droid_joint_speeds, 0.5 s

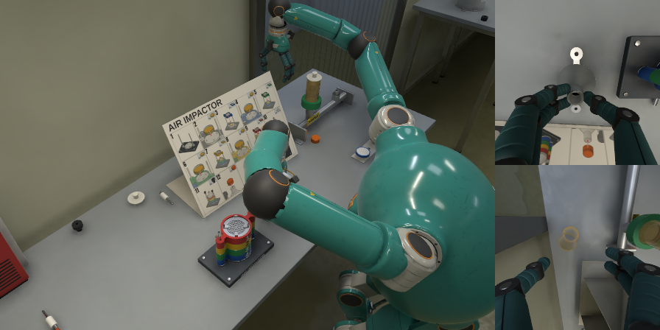R joints 125 102 -76 79 -77 110 37, 472 -517 193, 0 0 -100, -87 49 0, 83, tips 0 -51 145, 12 49 146, -12 49 147. L joints 145 40 -97 107 -64 71 146, 400 -34 67, 0 0 -100, 55 84 0, 16, tips 0 16 145, 12 -18 146, -12 -16 146. Torso joints 367. Base. Camera 296 789 957, 15 -72 -68, -98 -21 0

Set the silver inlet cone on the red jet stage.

[-0.17, 0.22, -0.03, 0.03, 0.02, -0.17, -0.91, 0.54, 0.000, 0.024, 0.000, 0.000, -0.025, 0.000, 0.000, -0.025, 0.000, 0.06, 0.03, 0.06, -0.05, 0.09, 0.10, -0.05, 0.99, 0.000, 0.000, 0.000, 0.000, 0.000, 0.000, 0.000, 0.000, 0.000, 0.000, 0.000, 0.000, 0.000]
